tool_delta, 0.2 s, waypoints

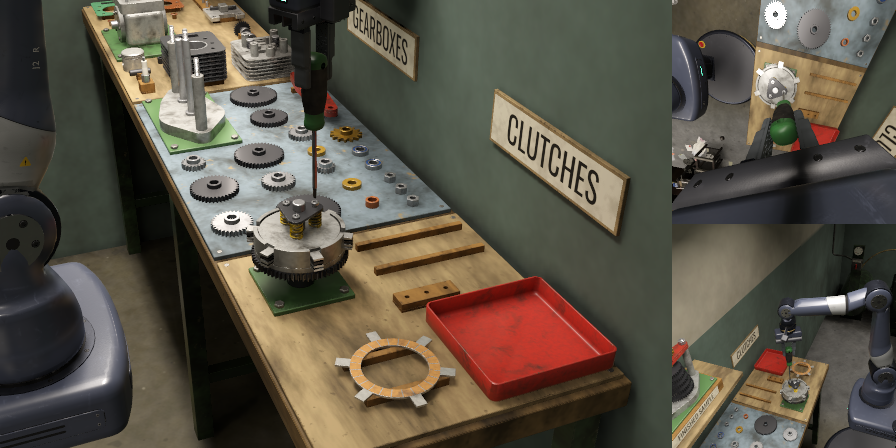R -28 400 1054, -1 100 -1, 63 1 78, 31. Base. Camera 715, 0 51 86, 100 0 0

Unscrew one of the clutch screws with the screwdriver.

R502501496501500558490
